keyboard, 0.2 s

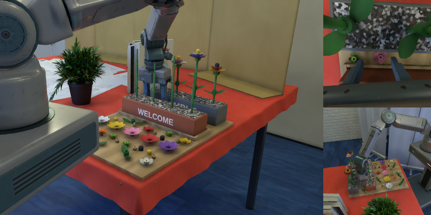R -6 385 1130, 7 100 5, 86 -4 -51, 58. Base. Camera 442, 1 34 94, 100 -4 0

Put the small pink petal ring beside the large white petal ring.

> d2 f21
